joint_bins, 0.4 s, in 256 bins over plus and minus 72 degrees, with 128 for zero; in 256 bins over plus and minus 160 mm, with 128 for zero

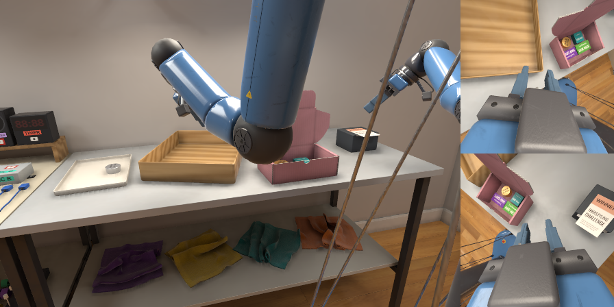R joints 27 6 111 42 -105 -54, 503 -269 945, 39 53 -75, 70 -70 -13, 34. L joints 27 4 116 38 -105 -45, 489 278 952, 42 -45 -79, -59 -80 15, 36. Torso joints 692. Base. Camera -271 395 1121, 92 -21 -34, -23 -97 -3

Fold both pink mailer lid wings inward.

118 152 82 143 122 81 93 120 143 98 146 120 90 97 128 128 128 128
